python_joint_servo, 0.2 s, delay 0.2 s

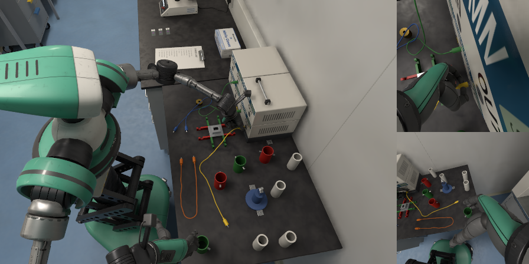R joints -5 68 40 129 98 -84 59, 389 -271 268, -11 67 -73, 94 -16 -29, 96, tips 15 -12 123, 21 106 124, 4 106 125, -13 107 122, -28 104 102. L joints 66 45 -60 91 49 -90 161, 611 249 60, 56 -34 -76, 28 -78 56, 1, tips 17 -34 106, 19 -57 108, 7 -45 63, -10 -44 55, -22 -42 50. Torso joints 230. Base. Camera 474 -457 1016, -5 58 -82, 100 9 -1
right.servo_j([-0.091, 1.190, 0.702, 2.246, 1.707, -1.458, 1.031])
right.gripper.move(0.096)
right.move_thumb(0.015, -0.012, 0.123)
right.move_index(0.021, 0.106, 0.124)
right.move_middle(0.004, 0.106, 0.125)
right.move_ring(-0.013, 0.107, 0.122)
right.move_little(-0.028, 0.104, 0.102)
left.servo_j([1.151, 0.786, -1.054, 1.582, 0.852, -1.569, 2.818])
left.gripper.move(0.001)
left.move_thumb(0.017, -0.034, 0.106)
left.move_index(0.019, -0.057, 0.108)
left.move_middle(0.007, -0.045, 0.063)
left.move_ring(-0.010, -0.044, 0.055)
left.move_little(-0.022, -0.042, 0.050)
torso.move(0.230)
base.move(0.000, 0.000, 0.000)

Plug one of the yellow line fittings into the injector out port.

right.servo_j([-0.091, 1.192, 0.699, 2.243, 1.707, -1.456, 1.030])
left.servo_j([1.154, 0.782, -1.054, 1.574, 0.849, -1.565, 2.815])
left.gripper.move(0.000)
left.move_thumb(0.021, -0.059, 0.090)
left.move_index(0.024, -0.032, 0.088)
left.move_ring(-0.010, -0.044, 0.054)
